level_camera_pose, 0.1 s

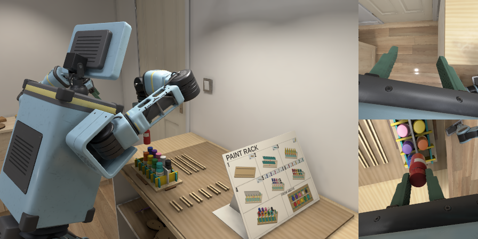R -169 400 1154, 0 100 -1, -83 0 -55, 27. L -490 312 1454, 38 82 43, 38 29 -88, 70. Base. Camera 651, 0 30 95, 100 1 0
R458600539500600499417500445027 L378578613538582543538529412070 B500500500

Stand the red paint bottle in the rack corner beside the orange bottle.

R453603539500600500417500445000
